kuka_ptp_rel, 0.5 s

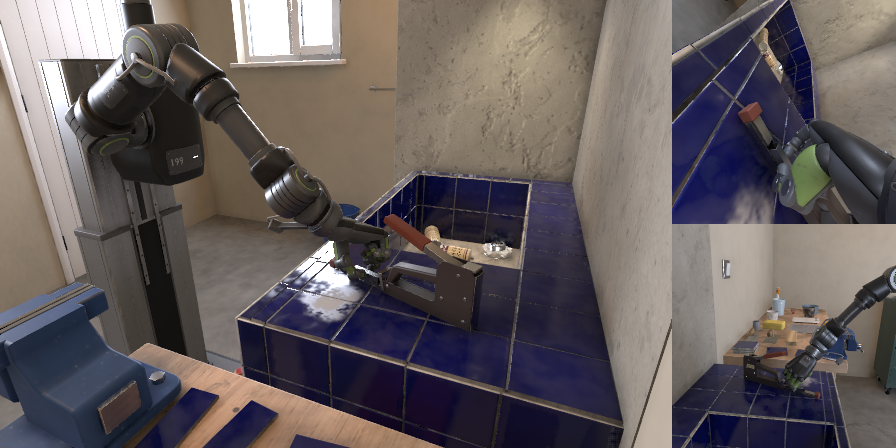R joints 126 5 3 85 -101 23 32, 611 -84 10, 40 -14 -91, 40 92 3, 4, tips 18 36 97, 22 61 97, 6 50 65, -12 47 59, -26 45 54. Torso joints 722. Camera 845 -695 364, -41 84 -36, 90 43 -3

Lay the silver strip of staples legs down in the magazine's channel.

PTP_REL {A1 1.05, A2 0.11, A3 0.16, A4 1.25, A5 0.30, A6 -0.28, A7 -0.40}
GRIP(11.4)
SET_thumb({thumb_x -0.2, thumb_y -4.9, thumb_z 1.5})
SET_index({index_x -1.0, index_y 8.1, index_z 1.1})
SET_middle({middle_x 0.0, middle_y 0.0, middle_z 1.9})
SET_ring({ring_x 0.0, ring_y 0.0, ring_z 2.3})
SET_little({little_x -0.2, little_y 0.0, little_z 1.7})
